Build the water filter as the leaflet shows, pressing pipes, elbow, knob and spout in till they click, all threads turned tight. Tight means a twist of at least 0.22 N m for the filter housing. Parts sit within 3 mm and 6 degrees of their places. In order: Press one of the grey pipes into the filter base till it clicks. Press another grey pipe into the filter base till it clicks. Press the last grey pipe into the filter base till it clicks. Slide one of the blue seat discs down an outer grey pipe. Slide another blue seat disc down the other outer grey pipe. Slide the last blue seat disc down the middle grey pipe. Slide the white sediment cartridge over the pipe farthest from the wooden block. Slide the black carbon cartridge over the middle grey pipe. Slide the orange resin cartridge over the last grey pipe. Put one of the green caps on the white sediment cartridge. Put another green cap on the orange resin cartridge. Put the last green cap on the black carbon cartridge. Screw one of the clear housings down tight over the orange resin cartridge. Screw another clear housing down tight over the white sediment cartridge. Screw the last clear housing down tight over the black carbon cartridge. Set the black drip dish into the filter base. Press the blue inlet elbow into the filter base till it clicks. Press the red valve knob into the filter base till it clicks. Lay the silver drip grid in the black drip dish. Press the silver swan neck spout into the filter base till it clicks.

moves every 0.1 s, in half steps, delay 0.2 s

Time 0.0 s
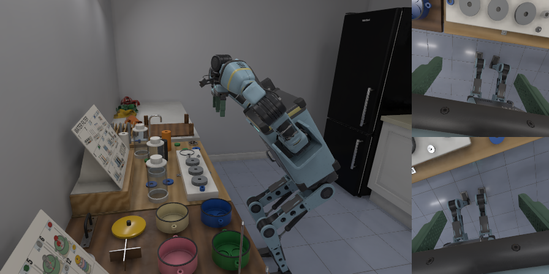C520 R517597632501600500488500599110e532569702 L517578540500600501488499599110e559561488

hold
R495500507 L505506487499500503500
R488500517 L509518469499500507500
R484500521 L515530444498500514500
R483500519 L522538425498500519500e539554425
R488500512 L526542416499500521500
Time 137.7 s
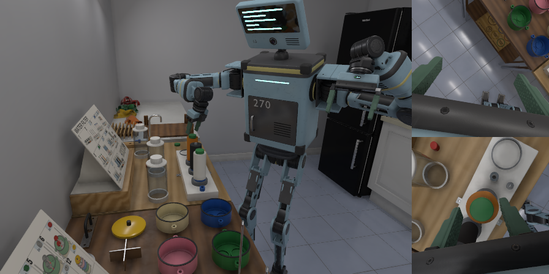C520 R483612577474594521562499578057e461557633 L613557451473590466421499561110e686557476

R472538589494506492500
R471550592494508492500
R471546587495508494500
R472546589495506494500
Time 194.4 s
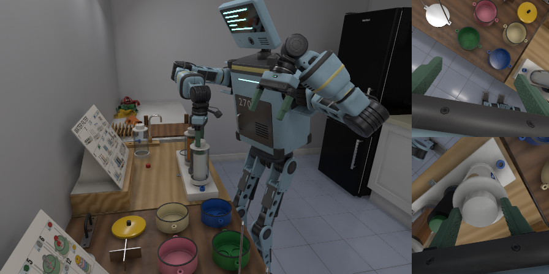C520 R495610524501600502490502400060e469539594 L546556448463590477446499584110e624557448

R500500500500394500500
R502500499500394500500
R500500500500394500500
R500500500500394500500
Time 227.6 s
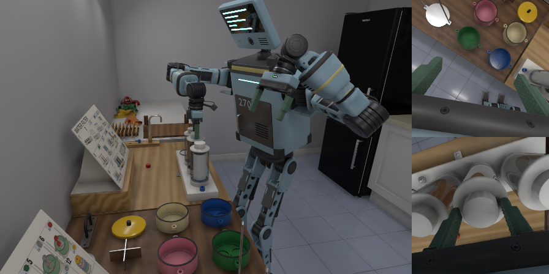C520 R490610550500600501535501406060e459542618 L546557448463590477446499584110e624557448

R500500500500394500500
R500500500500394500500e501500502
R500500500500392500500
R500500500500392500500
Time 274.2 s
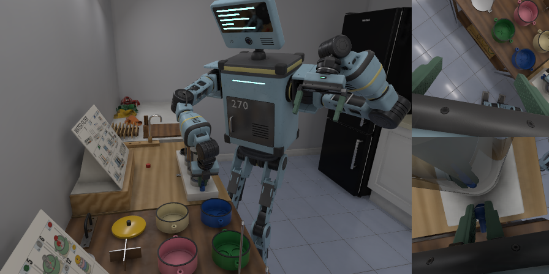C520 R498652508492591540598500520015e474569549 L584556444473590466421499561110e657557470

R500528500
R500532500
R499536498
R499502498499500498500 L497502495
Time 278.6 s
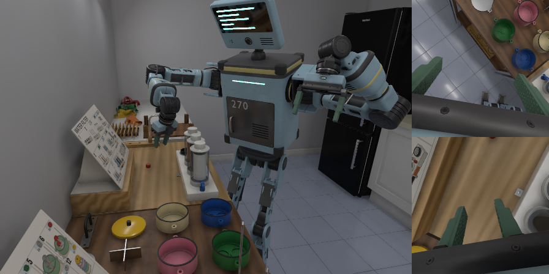C520 R447620540474594523564500577043e436544594 L584557444473590466421499561110e657557470

R448538585499468498500
R452542590499468498500
R452536590499468498500
R455538591499468498500
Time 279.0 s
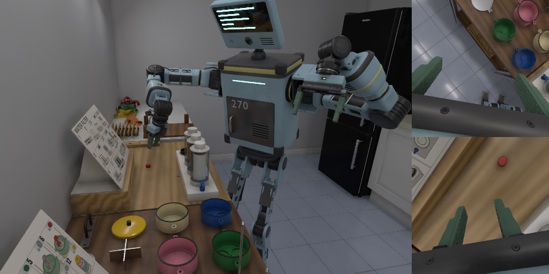C520 R433629561470595513540500592043e432548623 L584557444473590466421499561110e657557470

R458548587501470497500
R464560577501472497500
R475578550500482500500
R487592524500492500500
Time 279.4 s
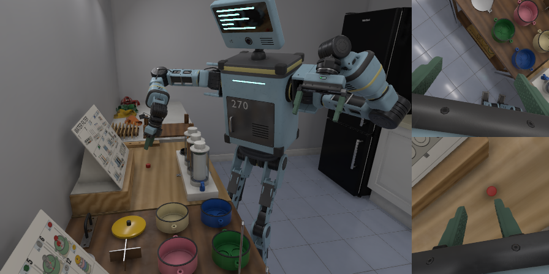C520 R424640579470595506518500598043e436553645 L584557444473590466421499561110e657557470

R495584507
R500562500e495528476
R502532499
R500510500
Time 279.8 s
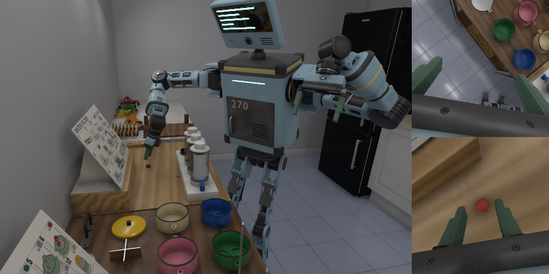C520 R422657582470595505515500599043e435559642 L584557444473590466421499561110e657557470

hold
R500500500
R500502500
R500516500500498500500
R500532500
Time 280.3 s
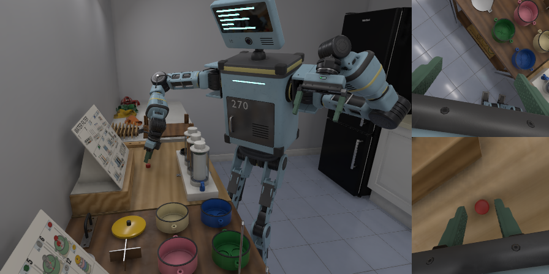C520 R422658583470595505515500599043e435559641 L584557444473590466421499561110e657557470

R500540500
R500538500
R500522500
R500508500
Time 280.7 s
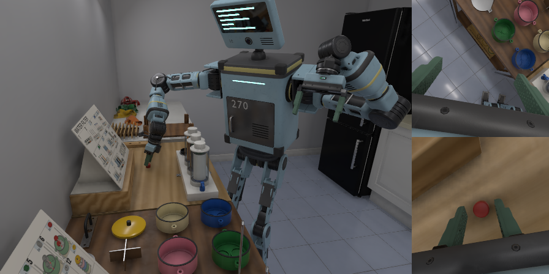C520 R422665583470595504514500599043e435563638 L584557444473590466421499561110e657557470

hold
R500500500500500500471
hold
hold
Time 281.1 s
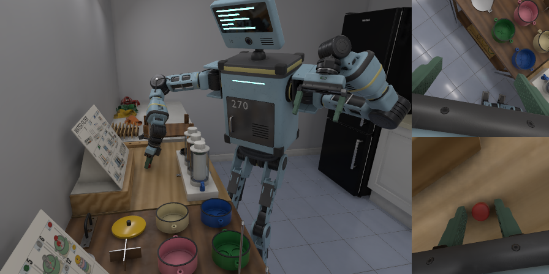C520 R422667583470595504514500599036e435563637 L584557444473590466421499561110e657557470

hold
hold
hold
R500476500
R500452500
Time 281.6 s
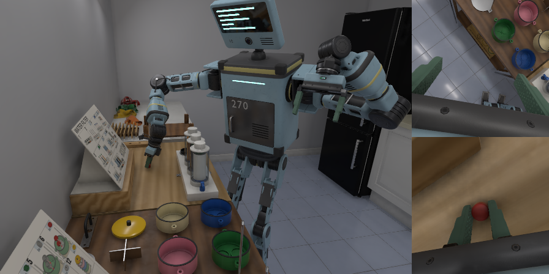C520 R422667583470595504514500599025e435563637 L584557444473590466421499561110e657557470

R500444500
R501452502
R500472500
hold
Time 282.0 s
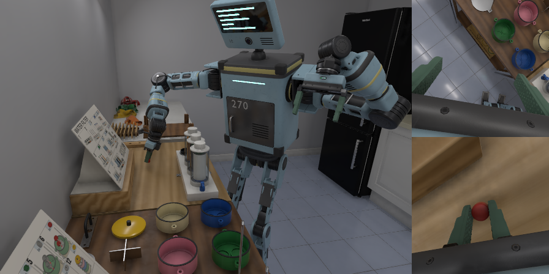C520 R422656583470595504514500599025e436559643 L584557444473590466421499561110e657557470

hold
hold
B499500499
B493500491
B483500475
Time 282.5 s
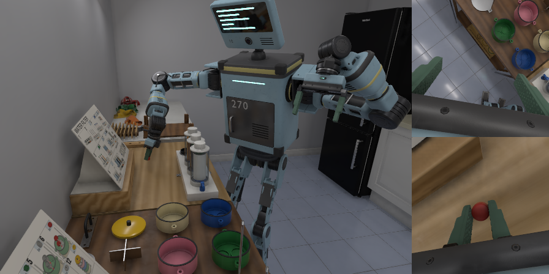C520 R422655583470595504514500599025e436559643 L584557444473590466421499561110e657557470

B471501458
B460502444
R505496506498500501500 B454502437
B453503435
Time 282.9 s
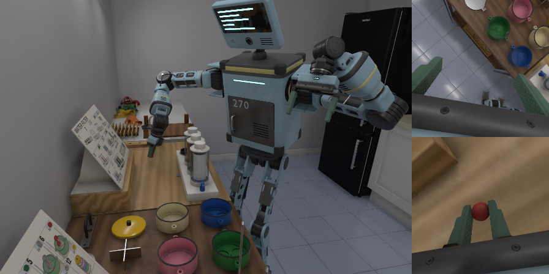C520 R426656597470595507521499598025e444559657 L577557448471590468425499567110e653557469

B456503438
B463502446
B472501458
R496502497 B483501475
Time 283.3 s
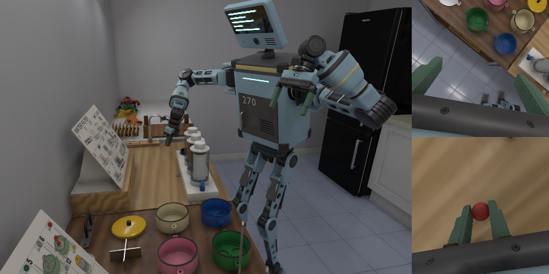C520 R449655643472595512541501591025e481559701 L565557465465590475441500581110e641557469

hold
hold
hold
hold
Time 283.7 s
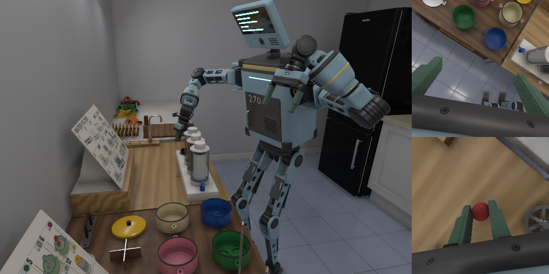C520 R457655655473595514547501588025e489559708 L562556470463590477446500584110e639557469

hold
hold
hold
hold
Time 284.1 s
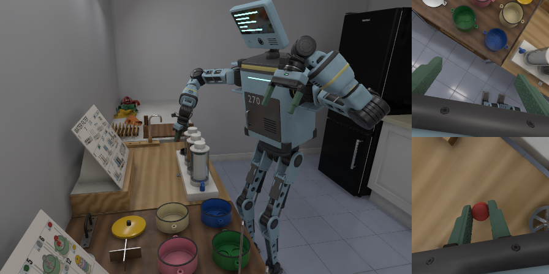C520 R456655655473595514547500588025e489559707 L562557470463590477446500584110e639557469

R521496488500492500500
R544490472500484500500
R565484460500476500500
R578482449500470500500
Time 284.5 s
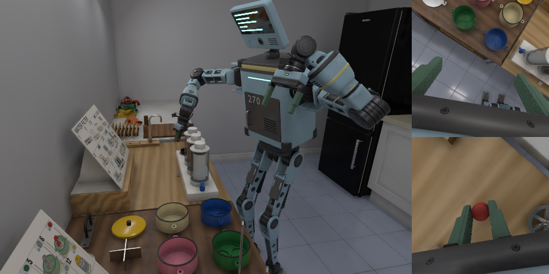C520 R459654653472595513543500590025e489559708 L561557470463590477446500584110e639557469

R585480441502466499500
R582480436502464499500e475504463
R572480428500464500500e468502447
R560478418500464500500
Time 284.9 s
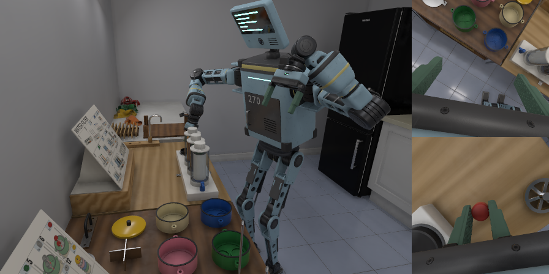C520 R476650642470595507521500598025e486560703 L561557470463590477446500584110e639557469

R545478409500464500500
R534480404500464500500
R521478397500464500500
R511480395500466500500e471488403
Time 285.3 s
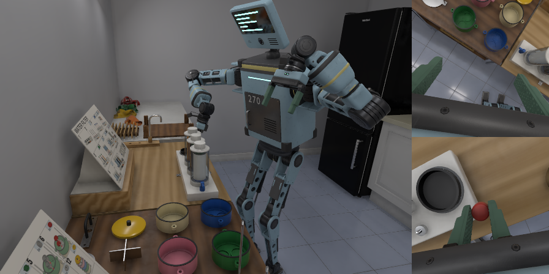C520 R488646624469595498494500600025e478561687 L561557470463590477446500584110e639557469

R506492397500468500500
R504506407500470500500
R504526440499480498500
R503538474497492499500
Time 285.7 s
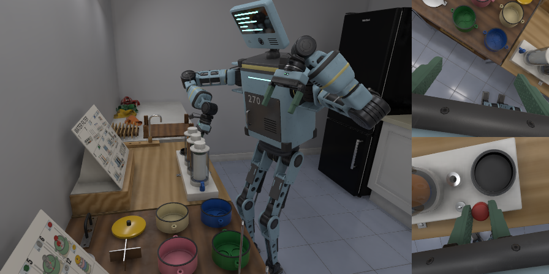C520 R490643601470595491469499595025e473560667 L561557470463590477446500584110e639557469

R500528496498498501500
hold
hold
R500500500
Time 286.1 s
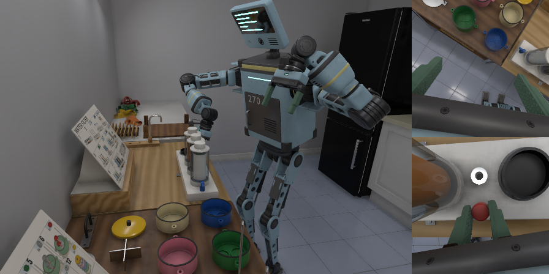C520 R491649596471595489463500593025e474563663 L561557470463590477446500584110e639557469

hold
R502504499
R504508498
R505510497501500497500
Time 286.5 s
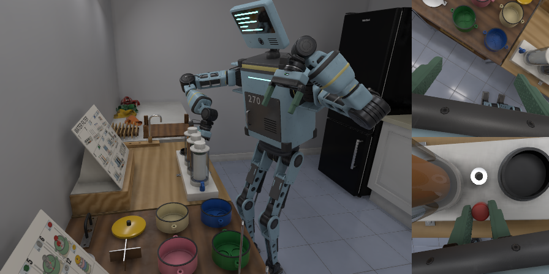C520 R491649596471595488463500593025e474564663 L561557470463590477446499584110e639557469

R504510498
R502510499
R502510499
R500510500
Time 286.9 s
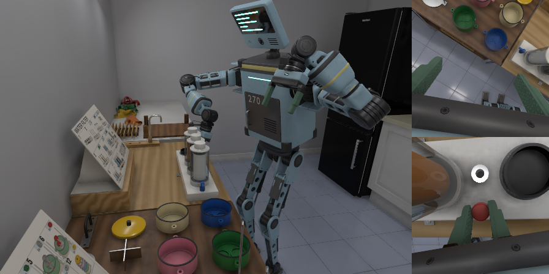C520 R492651595472595489463500593025e474565662 L561557470463590477446499584110e639557469

R500510500
R500510500
R500510500
R500510500
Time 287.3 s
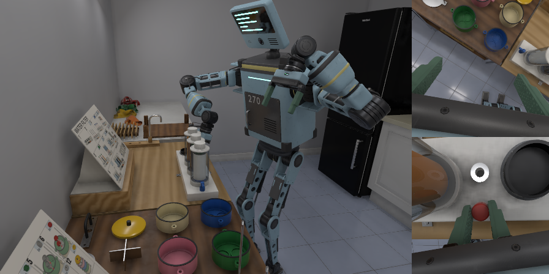C520 R492653595472595489463500593025e474566662 L561557470463590477446499584110e639557469

R500510500
R500512500
R500516500
R500520500
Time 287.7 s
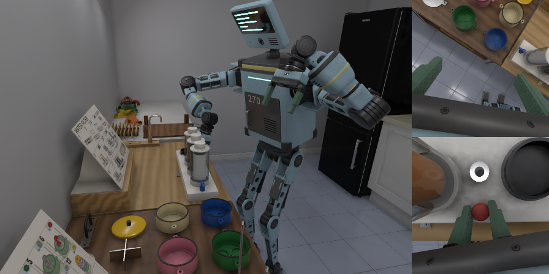C520 R492654595472595489463500593025e474567662 L561557470463590477446499584110e639557469

R502522499
R502528499
R502532499
R502536499
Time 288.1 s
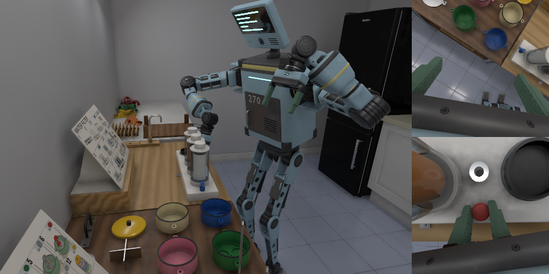C520 R491655595471595489464500593025e474568661 L562557470463590477446499584110e639557469

R502538499
R499498498501498497500 L496500497
hold
hold
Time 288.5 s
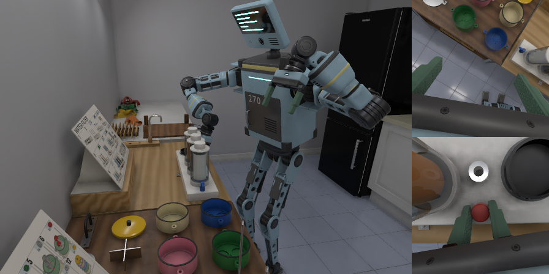C520 R491656595470595489464500593026e474568661 L562557470463590477446499584110e639557469

L504498503
hold
hold
R500500500
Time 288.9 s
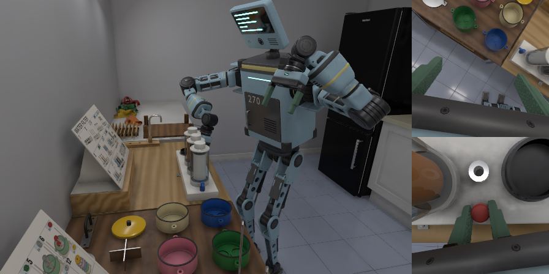C520 R491656595472595489463500593025e474568661 L561557470463590477446500584110e639557469

hold
hold
hold
hold
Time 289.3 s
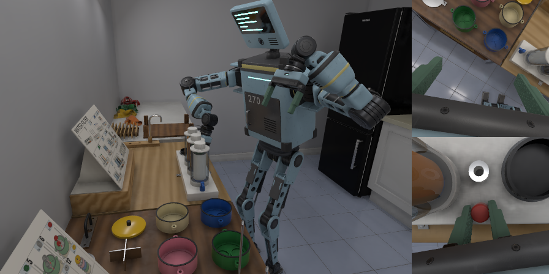C520 R491656595472595489463500593025e474568662 L561557470463590477446499584110e639557469

hold
hold
hold
R500500500500500500518
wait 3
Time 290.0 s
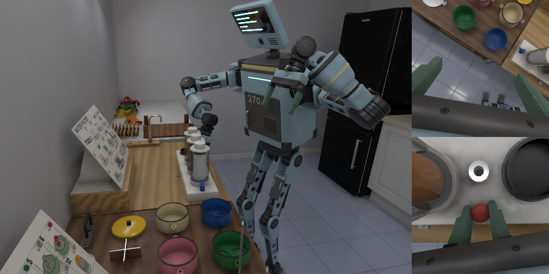C520 R491656595472595489463500593034e474568662 L561557470463590477446499584110e639557469

R500498500
R502476499
R501448502502500499491
R498430519501506497500
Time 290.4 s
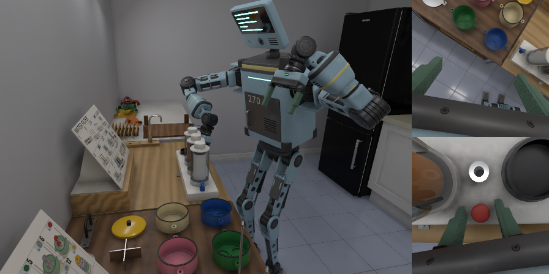C520 R491655595472595489463500593043e474568662 L561557470463590477446499584110e639557469

R496428542502512495500
R490460571503520492500
R487496593502526490500
R486520604503530488500
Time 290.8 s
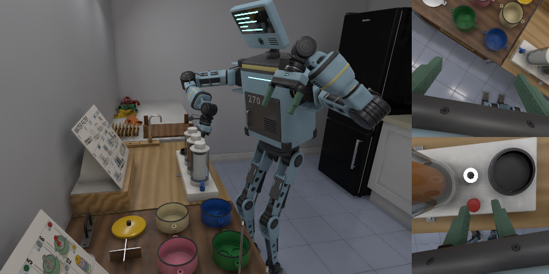C520 R491641601474596491469500595034e474560668 L561557470463590477446499584110e639557469

R487526606503530488500e533496602
R487526606501530488500e542494600
R486524604501530488500e551494600
R487524606501530488500e558494597
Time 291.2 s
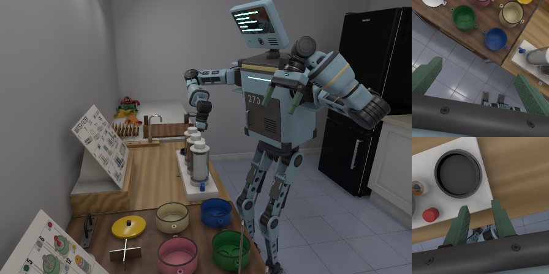C520 R488645623481598498490500600034e479559690 L561557470463590477446499584110e639557469

R484524605499530489500
R486526604498530487500
R487524602498530487500
R487524602498530487500
